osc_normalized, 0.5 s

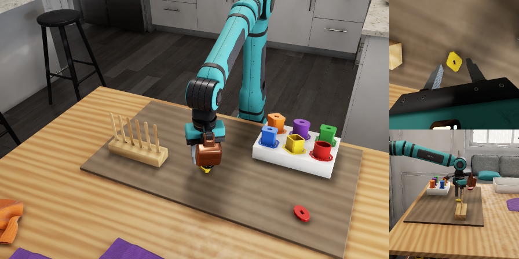R 613 162 922, 0 0 -100, -71 71 0, 56. Camera 1287 686 1652, -62 -52 -59, -62 78 -4

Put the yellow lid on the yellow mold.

[0.001, 0.001, -0.043, -0.001, 0.001, -0.014, -0.02]
